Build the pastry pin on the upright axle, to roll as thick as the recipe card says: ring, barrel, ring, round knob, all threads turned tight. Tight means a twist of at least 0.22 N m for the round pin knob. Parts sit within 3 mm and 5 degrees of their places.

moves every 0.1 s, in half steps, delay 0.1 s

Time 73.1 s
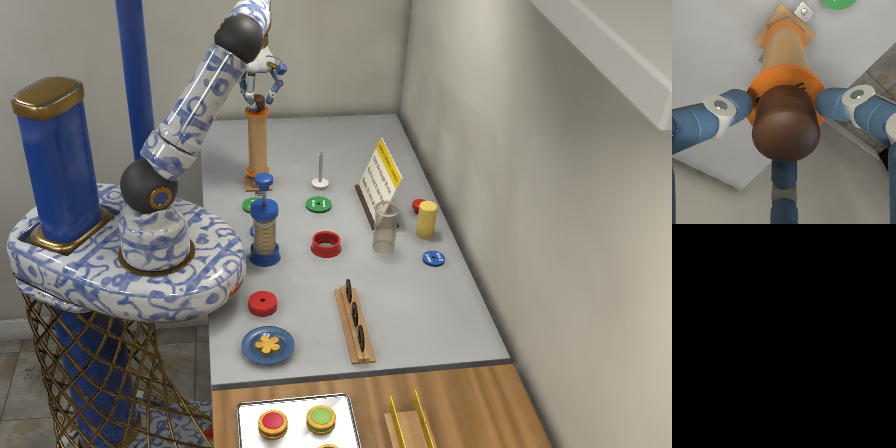C535 R460725699500600499408500460046t500470646i527515646m473516646e460651619

R500500500502392502500
R500500498500394502500
R500500498500400500500
R500500500500438500500
R498500500502478500500
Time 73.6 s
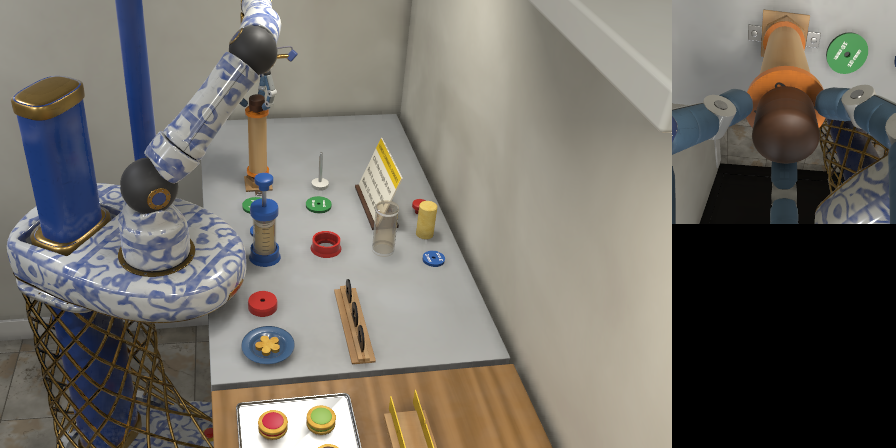C535 R460724699500600499484499401046t500470646i527515646m473516646e467656618

hold
R500498500
Rt500502500i498499500m502499500
R500500500498502500500t500504500i496498500m503498500
R500500500498506498500t500504500m503498500
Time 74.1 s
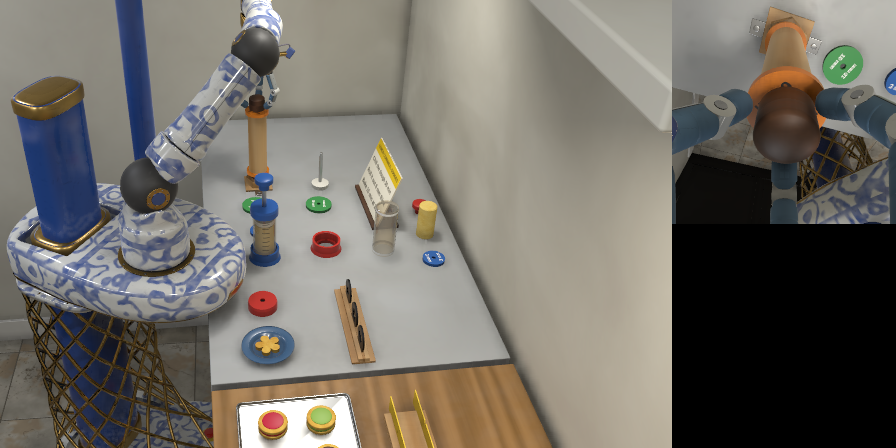C535 R460724699499600500494500400045t500470646i527515646m473516646e467657618

R500500500500508498500t500504500i496498500m503498500
R500500500500514500500t500504500i496498500m503498500
R500500500500540500500t500499500i499500500m500499500
R500500500500568500500t500510496i485492493m514492494
R498498500500588500500t500521489i472485483m527484484
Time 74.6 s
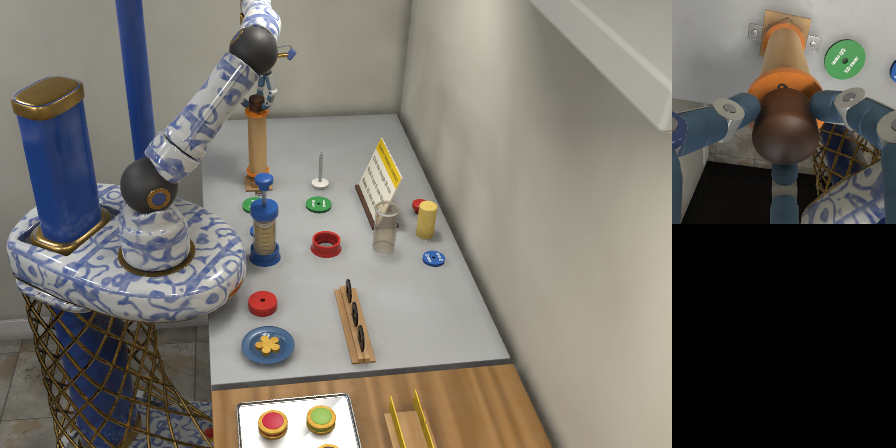C535 R461725699500600499477499403037t500474647i523513647m476514647e466656618

R500498500500600500500t500529485i465481476m534479476
R500498500500606500500t500528485i466482476m534479476
R500498498500606500500
R500498500500606498500i466483476
R500498500500606498500m533478476
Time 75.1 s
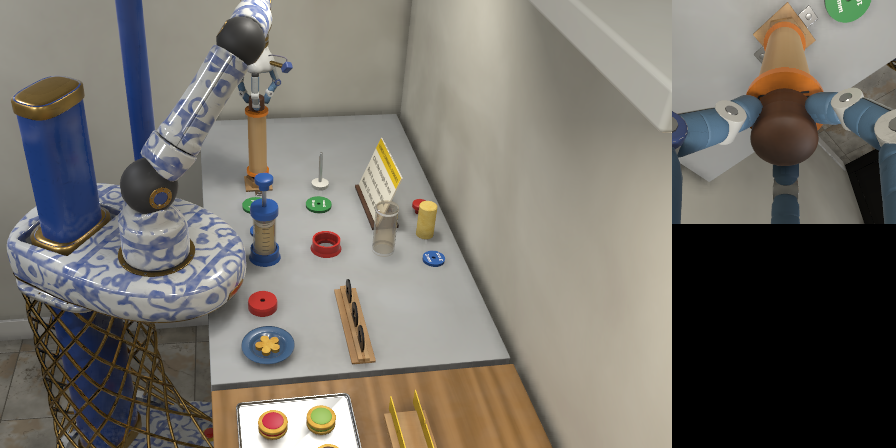C535 R460725699500600500408499460033t500477645i521511645m478514646e460651619

R498498500500606500500
R498498498500606500500
R500498500500606500500
R500498500500606500500
R500498500500606500500
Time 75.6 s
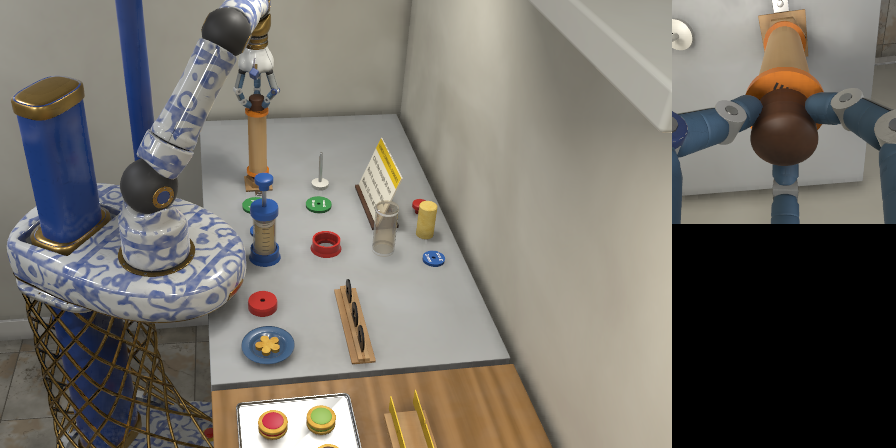C535 R460725699500600500417500556033t500477645i521511645m478514646e453647620

R500498498500606500500
R500498500500606500500
R498498500500606500500
R500498500500606500500i465484477m533477476
R500498500500606500500
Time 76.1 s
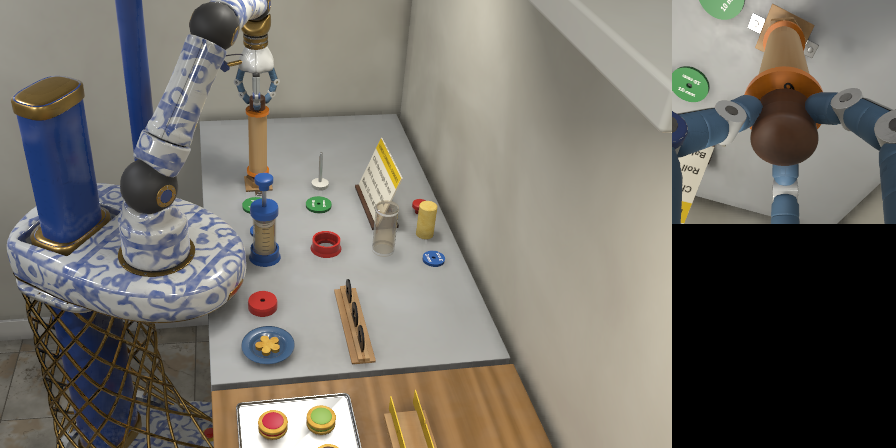C535 R460725699500600500503500600033t500477645i521511645m478514646e447645621

R500498500502606500500
R498498498502606500500
R500498498500606500500
R500498500500606500500
R500498500502606498500
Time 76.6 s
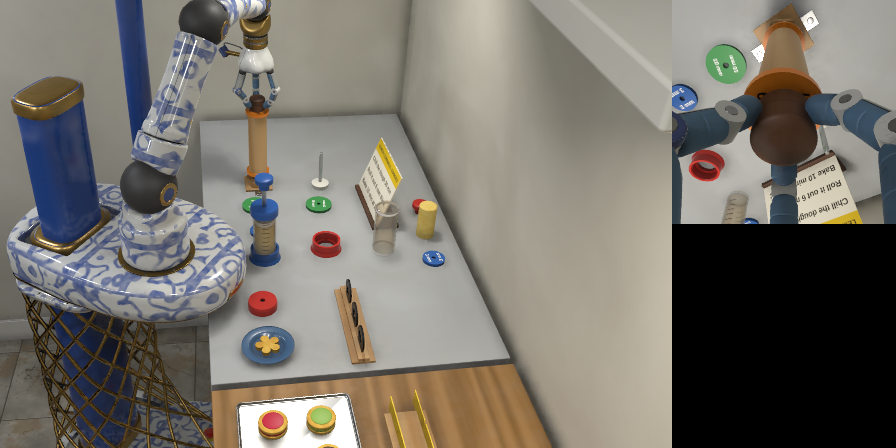C535 R460725699500600499586500551033t500477645i521511646m477513646e442644622

R500496500502606498500t500526486i467484477m533478476
R500496500500606500500
R500498500500606500500
R500498500502606498500
R500498498502606498500
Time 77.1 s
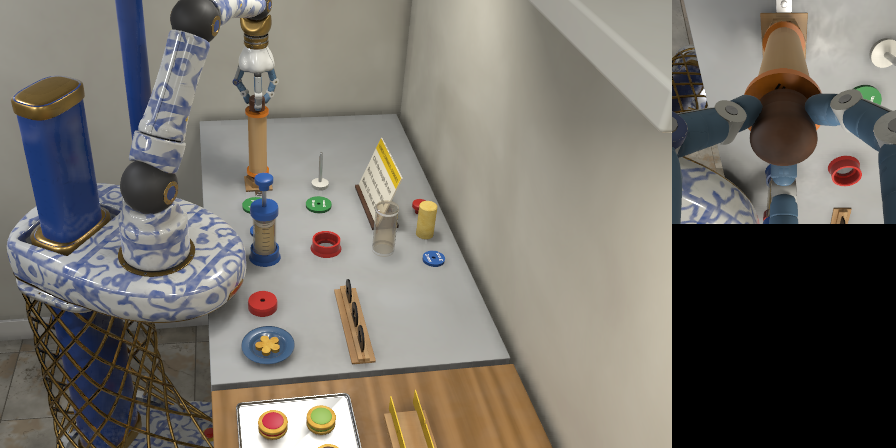C535 R460725699499600499589500454033t500477645i521511646m477513646e437644624

R500496498500606498500
R498496500500606498500
R498498500500606498500
R500498500500600498500
R500496500500562498500
